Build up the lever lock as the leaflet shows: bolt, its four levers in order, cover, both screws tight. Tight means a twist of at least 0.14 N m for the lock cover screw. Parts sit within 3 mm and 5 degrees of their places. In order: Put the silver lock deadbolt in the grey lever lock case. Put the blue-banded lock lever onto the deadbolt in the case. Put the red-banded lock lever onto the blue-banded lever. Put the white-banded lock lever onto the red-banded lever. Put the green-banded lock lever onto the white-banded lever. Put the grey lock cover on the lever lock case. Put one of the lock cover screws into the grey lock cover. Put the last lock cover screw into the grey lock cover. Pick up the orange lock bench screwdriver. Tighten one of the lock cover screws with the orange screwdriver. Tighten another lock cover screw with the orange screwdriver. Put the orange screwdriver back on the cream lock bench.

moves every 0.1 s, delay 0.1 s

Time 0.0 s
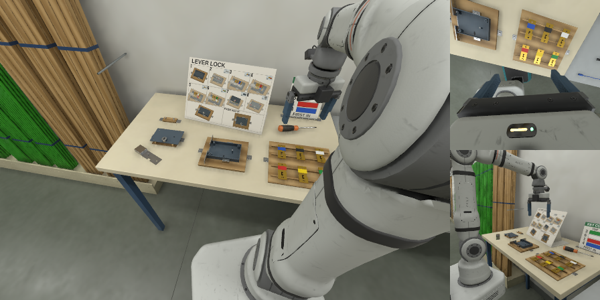C548 R558588359499600500599501517110e532515271

hold
B499500503
B497500511
B494500524
B491500539
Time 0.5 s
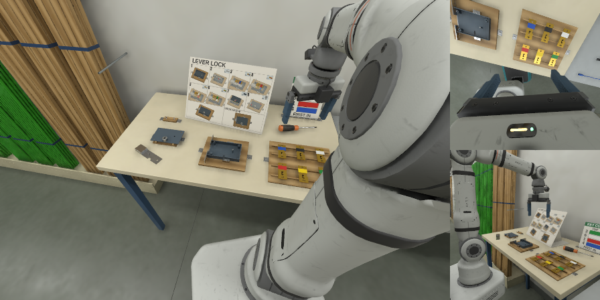C548 R558588359499600500599501517110e532515271

R499500500 B488500553
B485500566
R499500500 B483500579
B481499592
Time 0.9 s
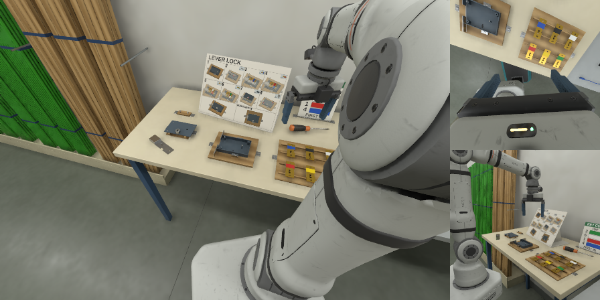C548 R558588359499600500599501517110e532515271

B481499604
B479498614
R499500500500499500500 B477497620
B479499621
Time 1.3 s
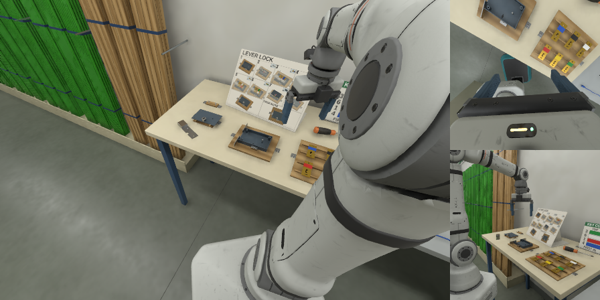C549 R558588359499600499599501517110e532515272

B480500620
B478496617
B479496609
B482500599
